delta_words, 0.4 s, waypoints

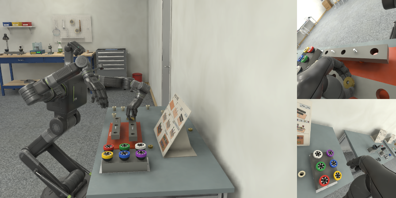R -256 385 1346, 0 100 0, 72 0 -70, 96, tips 15 -12 123, 21 106 124, 4 106 125, -13 107 122, -28 104 102. L -116 613 1766, 0 100 0, 68 0 74, 22, tips 16 -27 124, 24 -65 125, 6 -65 125, -11 -43 56, -22 -42 51. Base. Camera 706, 0 26 97, 100 1 0

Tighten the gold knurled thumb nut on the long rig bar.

R right 0 tipaway 0 L right 0 tipaway 0 close 15t498483495i499506498m500506498r500500500l501501500
